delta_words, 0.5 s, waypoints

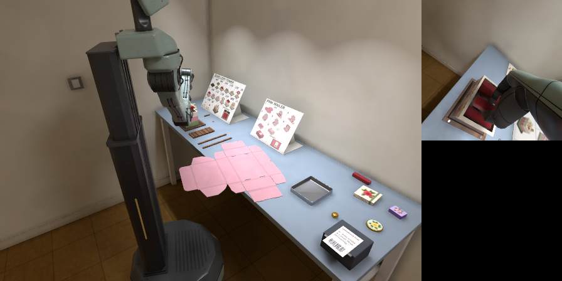R -197 678 1645, 21 97 -15, -42 23 88, 9, tips 20 36 149, 21 74 151, 9 53 78, -14 51 69. Base. Camera 824, -2 50 86, 100 5 0

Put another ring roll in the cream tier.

R left 1 down 15 tipnear 1 tipleft 2 close 9t501507498i501493498m500500500r500499501
